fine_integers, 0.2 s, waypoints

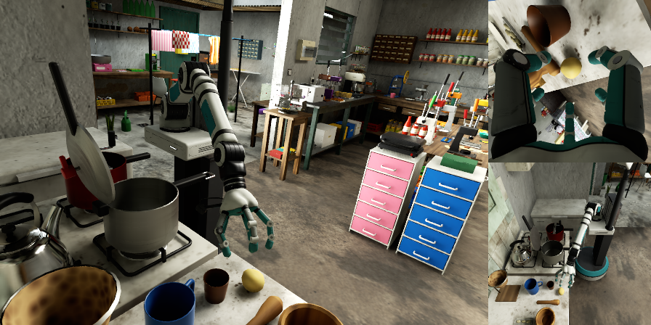R 414 773 79, 31 60 -74, -95 24 -21, 99, tips 0 -58 147, 55 -17 147, 34 47 147, -34 46 147, -55 -18 147. Camera 904 1141 552, -72 -59 -37, -66 75 9
41412,77335,7936,-15663,18577,3602,9912,0,-5752,14690,5491,-1748,14668,3387,4692,14655,-3364,4638,14690,-5452,-1787,14670

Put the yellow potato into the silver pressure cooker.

42419,79645,5719,-15664,18586,3600,8374,0,-4889,14691,4655,-1475,14669,2898,4027,14658,-2859,3973,14691,-4613,-1459,14671
